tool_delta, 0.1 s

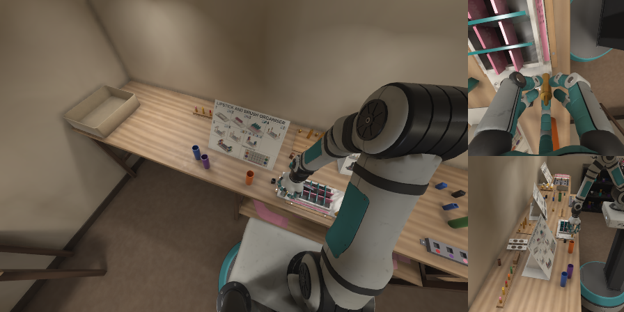R 262 799 323, 0 100 -1, -99 0 -10, 28, tips 0 -22 147, 20 -6 146, 13 18 147, -13 18 147, -21 -7 146. Base. Camera 1676, 0 83 55, 100 0 0

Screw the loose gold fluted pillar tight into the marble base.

R501500500500499489499i500500500m500500500r500500500l500500500 B500500500
